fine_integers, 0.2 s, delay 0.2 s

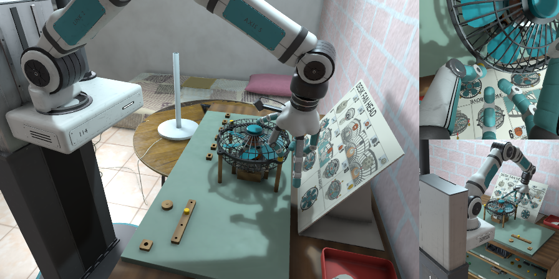R 656 148 152, -12 17 -98, 78 63 1, 26, tips 0 -20 145, 113 -37 129, 13 18 147, -12 18 146, -111 -36 130. Base. Camera 731 -505 567, -35 78 -52, 91 41 0
65641,14774,15225,-12672,-26706,-1494,2602,0,-1971,14528,11271,-3655,12914,1299,1755,14656,-1235,1759,14649,-11149,-3640,13045,0,0,0

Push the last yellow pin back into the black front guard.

62857,11777,18004,-12429,-26782,-1552,0,0,-330,13300,10976,-3566,13154,251,324,13538,-226,297,13530,-10940,-3583,13219,7,5,3
